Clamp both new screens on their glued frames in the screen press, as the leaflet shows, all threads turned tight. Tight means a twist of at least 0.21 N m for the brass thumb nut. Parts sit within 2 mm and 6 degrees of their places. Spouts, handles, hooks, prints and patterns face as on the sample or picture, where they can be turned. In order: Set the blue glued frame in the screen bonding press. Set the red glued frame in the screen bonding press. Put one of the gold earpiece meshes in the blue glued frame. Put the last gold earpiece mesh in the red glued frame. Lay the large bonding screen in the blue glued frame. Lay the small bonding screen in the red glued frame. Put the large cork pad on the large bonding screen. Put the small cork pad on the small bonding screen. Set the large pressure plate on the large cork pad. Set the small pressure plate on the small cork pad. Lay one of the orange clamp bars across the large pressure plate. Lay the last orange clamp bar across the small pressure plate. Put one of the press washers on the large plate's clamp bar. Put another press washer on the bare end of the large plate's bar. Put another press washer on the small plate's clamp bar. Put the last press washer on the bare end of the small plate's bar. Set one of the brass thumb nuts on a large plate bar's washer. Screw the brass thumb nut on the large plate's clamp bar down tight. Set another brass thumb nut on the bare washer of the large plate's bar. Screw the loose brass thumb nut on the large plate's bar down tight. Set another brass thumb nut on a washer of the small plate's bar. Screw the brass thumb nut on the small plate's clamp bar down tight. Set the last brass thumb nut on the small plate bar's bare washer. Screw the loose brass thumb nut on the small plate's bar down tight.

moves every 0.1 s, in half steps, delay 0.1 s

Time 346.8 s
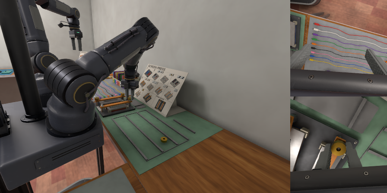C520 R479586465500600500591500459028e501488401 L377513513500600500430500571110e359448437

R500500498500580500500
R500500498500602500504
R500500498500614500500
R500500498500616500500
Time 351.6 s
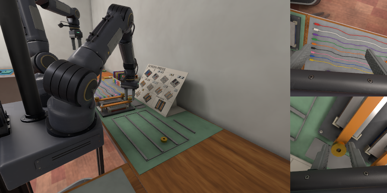C520 R479587465500600500402500519039e476475407 L377513513500600500430500571110e359448437

R500498498500390500500
R500500498500390500500
R500500498500388500500
R500498496500388500500
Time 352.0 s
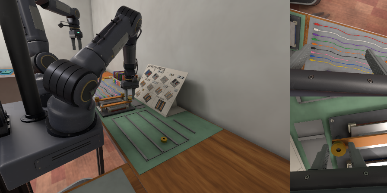C520 R479587465500600500420500440039e484478405 L377513513500600500430500571110e359448437

R500498496500386502500
R500500496500386500500
R500500498502388500500
R500498498500388500500
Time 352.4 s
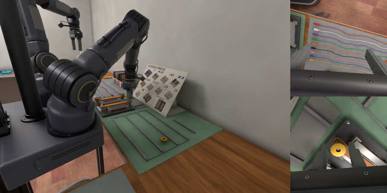C520 R479587465500600500490500401039e492482403 L377513513500600500430500571110e359448437

R500498498500388500500
R500498498500392500500
R500500498500410500500
R500498498502436500485
